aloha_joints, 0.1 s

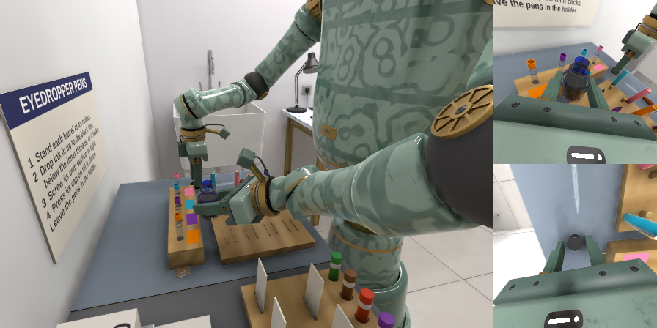R joints 33 34 -51 94 79 -109 -109, 418 -217 26, 1 0 -100, -12 99 0, 40. L joints 57 32 -115 105 -31 -56 -54, 410 14 81, 71 -62 -34, -65 -76 1, 46. Torso joints 450. Base. Camera 451 496 367, -23 -89 -39, -97 25 0
[0.988, 0.567, -2.008, 1.841, -0.537, -0.975, -0.940, 0.42, 0.583, 0.594, -0.893, 1.640, 1.372, -1.895, -1.905, 0.37, 0.450, 0.000, 0.000, 0.000]

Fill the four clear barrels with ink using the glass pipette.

[0.985, 0.566, -2.008, 1.840, -0.539, -0.977, -0.939, 0.33, 0.450, 0.685, -0.875, 1.897, 1.191, -1.836, -1.784, 0.37, 0.452, 0.000, 0.000, 0.000]
